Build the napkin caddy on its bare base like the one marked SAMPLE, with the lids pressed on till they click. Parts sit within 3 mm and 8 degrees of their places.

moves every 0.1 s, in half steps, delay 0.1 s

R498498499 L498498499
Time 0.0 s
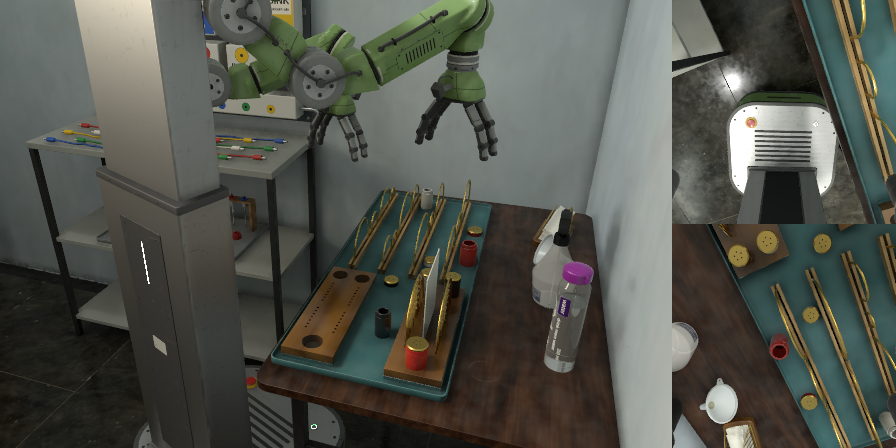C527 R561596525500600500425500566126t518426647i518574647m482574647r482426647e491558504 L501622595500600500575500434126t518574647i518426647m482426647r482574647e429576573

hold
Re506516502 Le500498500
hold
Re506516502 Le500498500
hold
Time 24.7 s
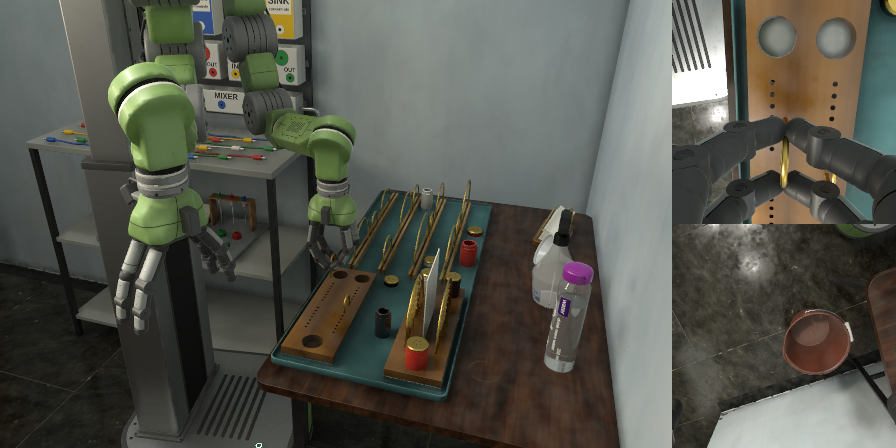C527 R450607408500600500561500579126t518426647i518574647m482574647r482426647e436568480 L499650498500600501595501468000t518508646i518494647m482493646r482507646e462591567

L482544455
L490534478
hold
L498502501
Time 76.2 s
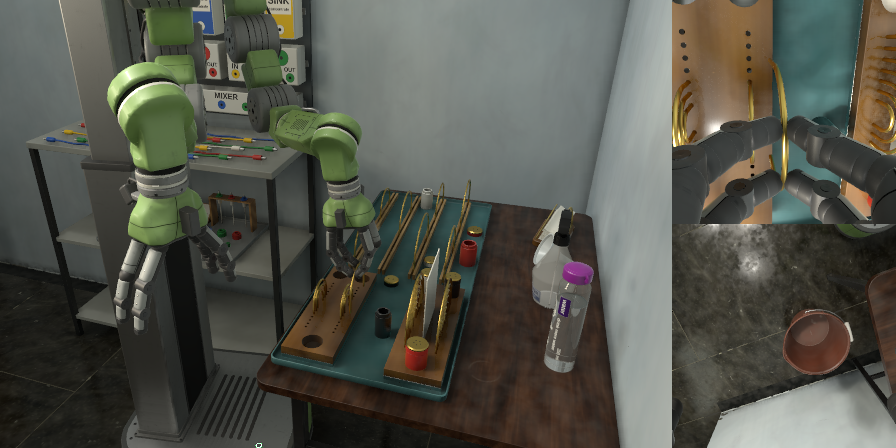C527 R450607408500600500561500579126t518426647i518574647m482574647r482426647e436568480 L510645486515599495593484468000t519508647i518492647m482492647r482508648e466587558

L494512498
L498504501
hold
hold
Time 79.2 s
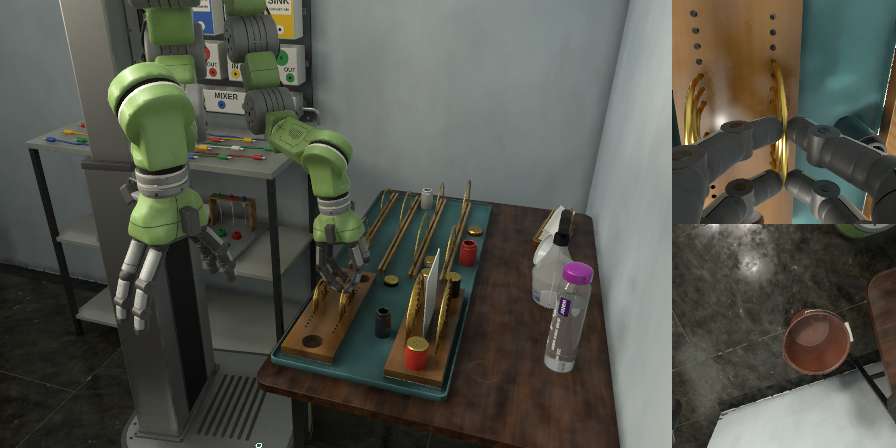C527 R450607408500600500561500579126t518426647i518574647m482574647r482426647e436568480 L506652485514599492594485469000t519508647i518492647m482492647r482508648e464589560

hold
Lt500508500i500494500m500494500r500506500
Lt500513500i500492500m500492500r500508500
L498500501t500512498i500493499m500493499r500507499
Lt500505500i500495500m500495500r500505500
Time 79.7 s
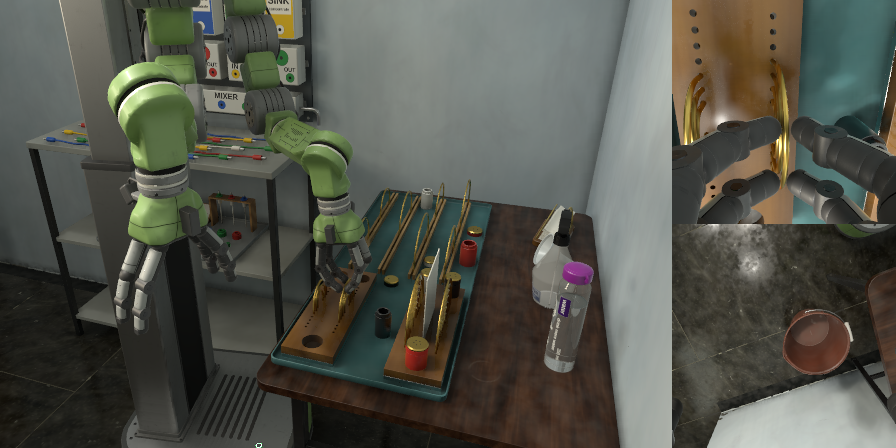C527 R450607408500600500561500579126t518426647i518574647m482574647r482426647e436568480 L506652485514599492594485468010t519514647i518489647m482489647r482512648e464589560

Lt500497500i500499500m500499500r500501499
Lt500495501
Li500501500r500499499
Lm500501500
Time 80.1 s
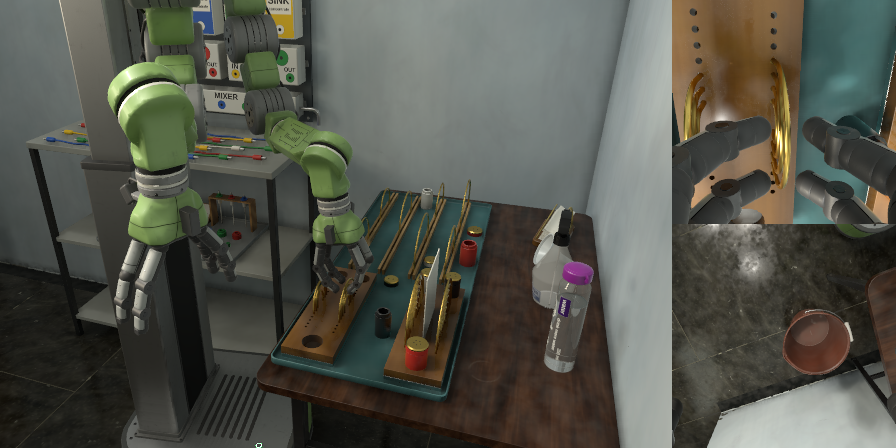C527 R450607408500600500561500579126t518426647i518574647m482574647r482426647e436568480 L506653485514599492594485468016t519517647i518485647m482485646r482515647e464589560

hold
hold
L500482508
L503466518
L508466544
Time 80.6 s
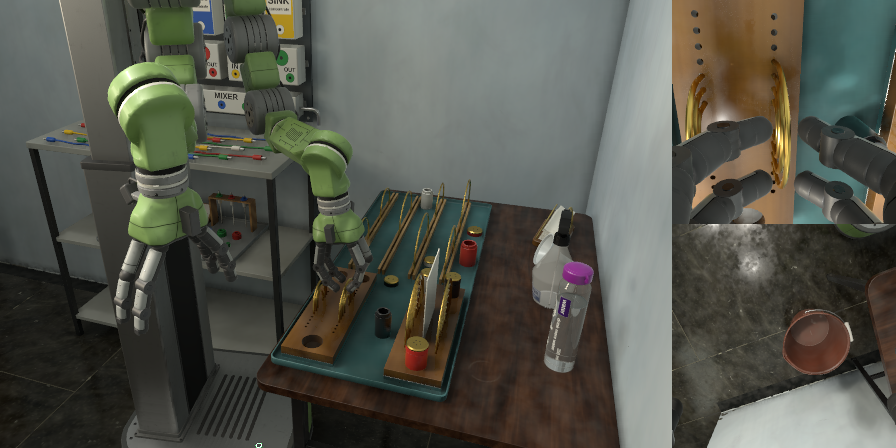C527 R450607408500600501561500579126t518426647i518574647m482574647r482426647e436568480 L506651486514599492594485468014t519515647i518485646m482485646r482515646e464589560

L516472574
L520480594
L524484603
L524488607502500499500
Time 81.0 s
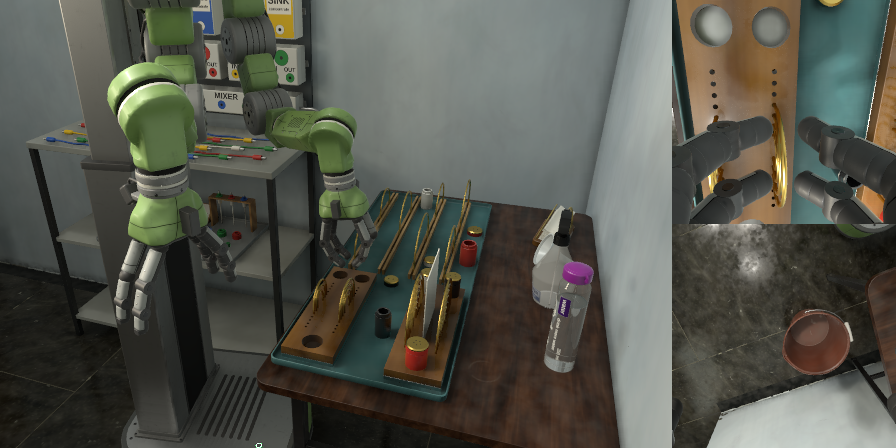C527 R450607408500600501561500579126t518426647i518574647m482574647r482426647e436567480 L509645499514599492594484468014t519515647i518485646m482485646r482515646e461592571

L524492609
L524494609
L524496607
L523498607e471510541
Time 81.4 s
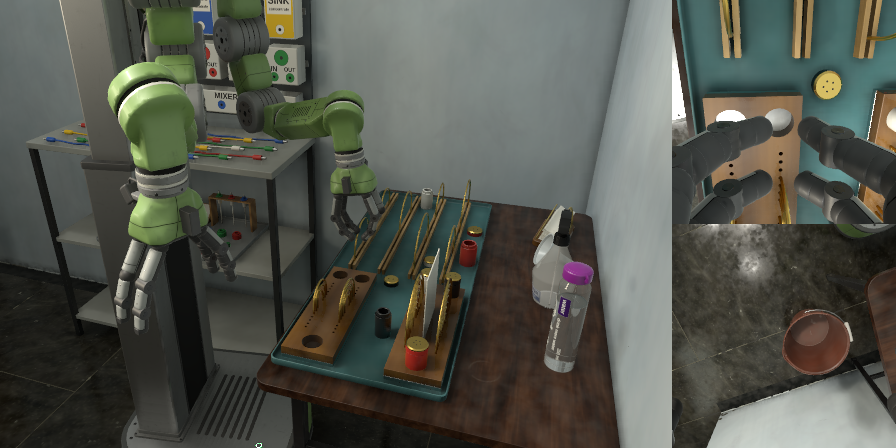C527 R450607408500600501561500579126t518426647i518574647m482574647r482426647e436568480 L515643523514599492593484468014t519515647i518485646m482485646r482515646e456595585

L524498609504498499500e471508535
L524500609e471502529
L524500609e470498523
L524502609e473498515
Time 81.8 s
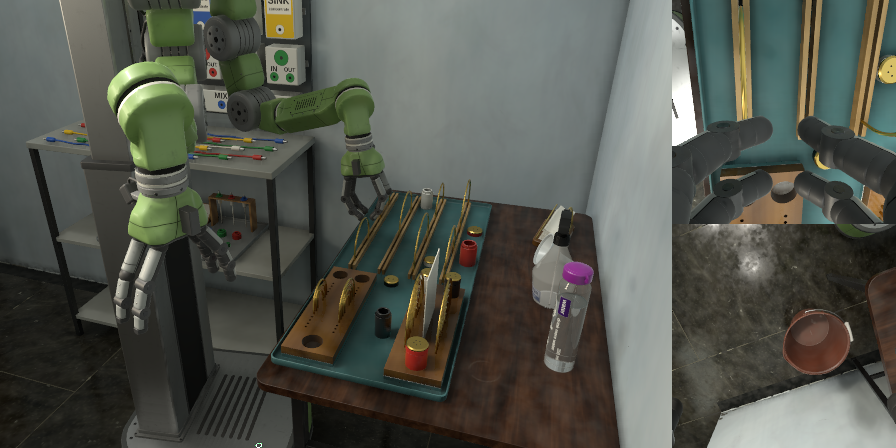C527 R450607408500600500561500579126t518426647i518574647m482574647r482426647e436568480 L520642546514599493594484469014t519515647i518485646m482485646r482515646e449596593

L524504609e479500508
L524506607502500499500
L524506609
L524508607
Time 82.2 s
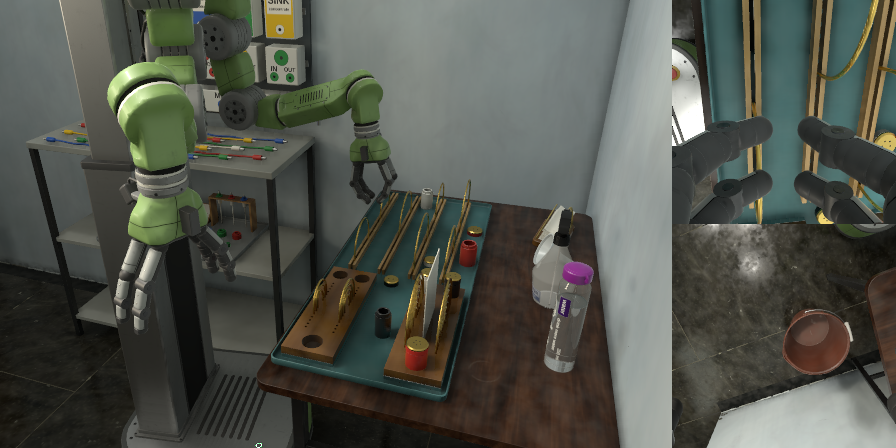C527 R450607408500600500561500579126t518426647i518574647m482574647r482426647e436568480 L525643569514599493594484469014t519515647i518485646m482485646r482515646e444596595

L524512607
L524514607504500499500
L524518603
L518526580
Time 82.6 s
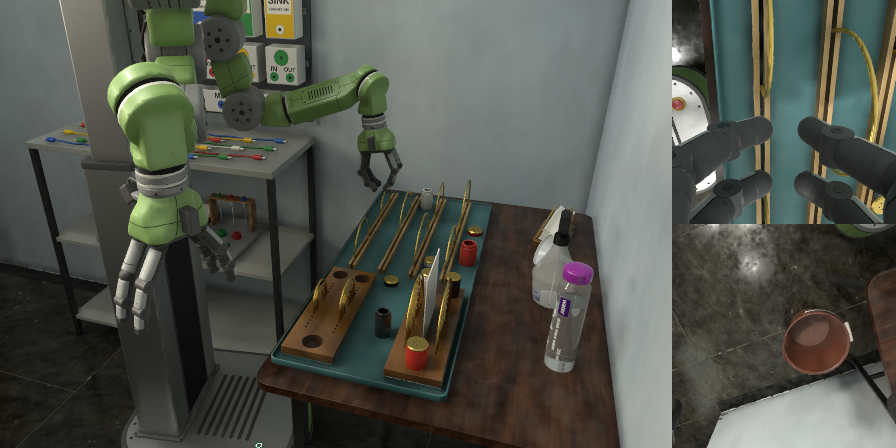C527 R450607408500600500561500579126t518426647i518574647m482574647r482426647e436568480 L530645592514599494594484469014t519515647i518485646m482485646r482515646e445596594

L511530553
L506536529
L501536511
L498524501
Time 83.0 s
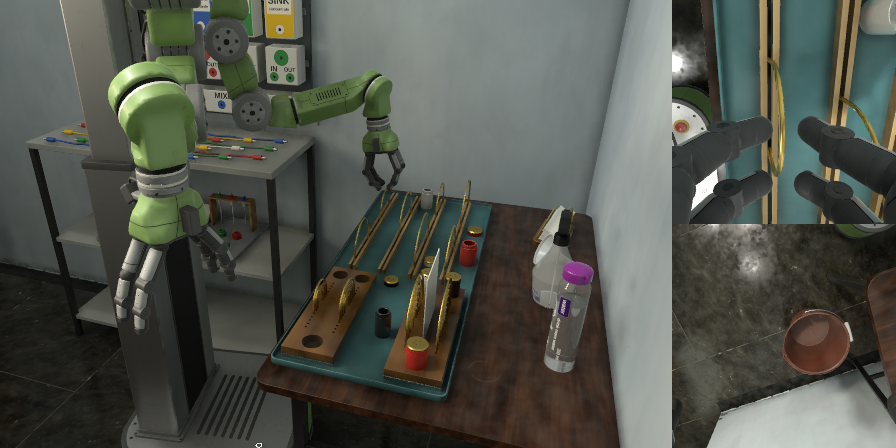C527 R450607408500600500561500579126t518426647i518574647m482574647r482426647e436568480 L533652604514599494594485468014t519515647i518485646m482485646r482515646e449597594

hold
hold
hold
Lt500493500i500507500m500507500r500493500
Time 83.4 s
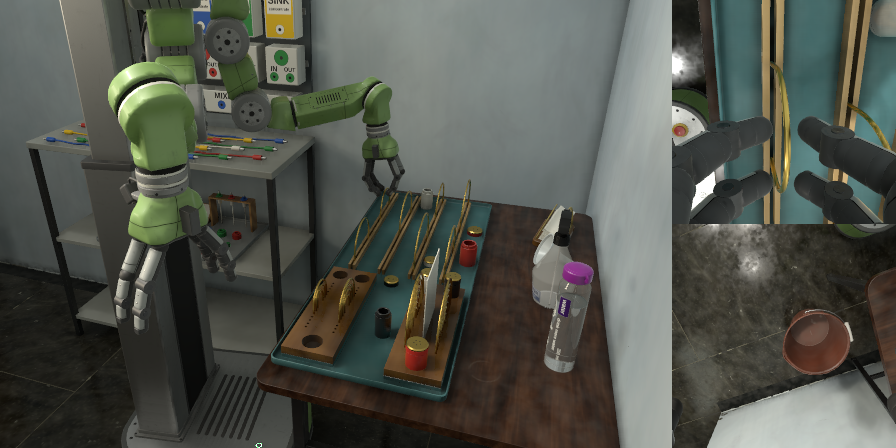C527 R450607408500600500561500579126t518426647i518574647m482574647r482426647e436568480 L533655605515599495594485468014t519515647i518485646m482485646r482515646e448597594

hold
Lr500494500
hold
Lt499498499
Lt499497499i500503500m500502500r500497500
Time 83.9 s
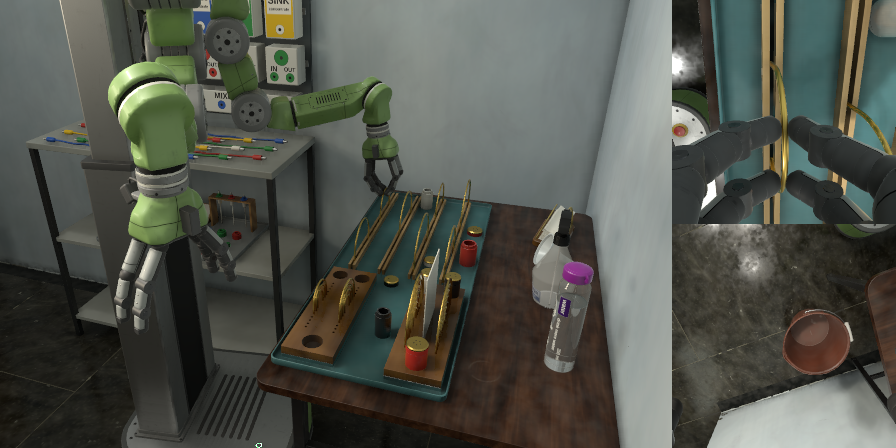C527 R450607408500600500561500579126t518426647i518574647m482574647r482426647e436568480 L533655605515599495594485468002t519509647i518491647m482491647r482509647e448597594

Lt498496498i500504499m500503499r500496499
Lt499496498i500505499m500504499r500495499
Li500506498m500505499r500495498
Lt501496498i500506497m500506498
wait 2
